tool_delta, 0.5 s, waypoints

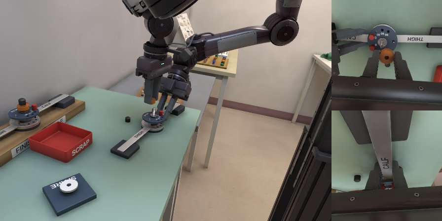R 27 363 721, -29 81 -50, 87 0 -49, 18. L -11 281 667, -1 100 0, -50 0 -87, 26. Base. Camera 1224, 5 43 90, 99 -11 0

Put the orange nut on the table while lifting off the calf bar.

R500501501499500499482 L456579506500501542474 B500500500
